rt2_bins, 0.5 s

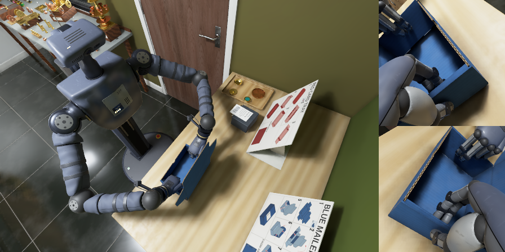R 511 -134 60, 1 -3 -100, -8 100 -3, 13, tips 16 34 123, 23 61 124, 6 62 123, -10 42 58, -21 41 53. L 489 89 43, 1 4 -100, 2 100 4, 3, tips 16 -36 124, 23 -55 123, 5 -54 123, -10 -43 56, -22 -42 51. Base. Camera 778 -205 969, -39 37 -84, 79 60 -9

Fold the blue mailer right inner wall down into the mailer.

0 129 125 128 158 131 128 254 129 131 127 128 123 126 128 124 126 128 128 127 127 128 127 128 128 128 128 128 128 255 127 128 127 128 129 128 128 128 128 128 128 128 128 128 128 128 128 128
